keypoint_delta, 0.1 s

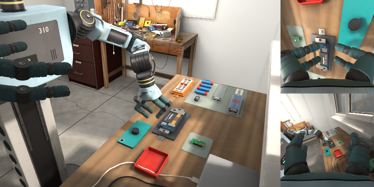R -151 102 289, 66 11 74, 69 28 -66, 112, tips 19 -66 131, 19 66 131, -19 66 131, -19 -66 131. L 61 465 639, 25 95 -17, -83 30 47, 30, tips 19 23 109, 19 -23 110, -19 -23 109, -19 24 110. Base. Camera 531, 0 49 87, 100 -1 0

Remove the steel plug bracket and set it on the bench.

R500500500 L540498504489501508483510511t500499499i500501499m500501500r500499499 B500500500
